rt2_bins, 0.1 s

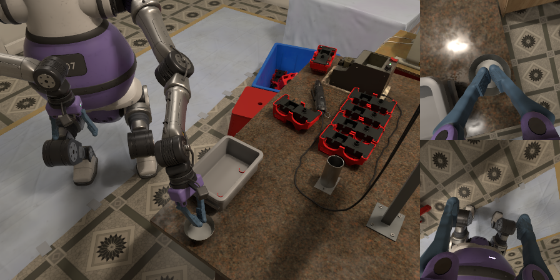R 443 45 148, 0 0 -100, 0 -100 0, 100. L 743 384 63, 41 24 -88, 69 -71 13, 0. Camera 1214 353 823, -71 9 -70, 14 99 -1

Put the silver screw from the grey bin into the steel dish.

0 128 128 128 128 128 128 0 129 128 122 128 128 128 255
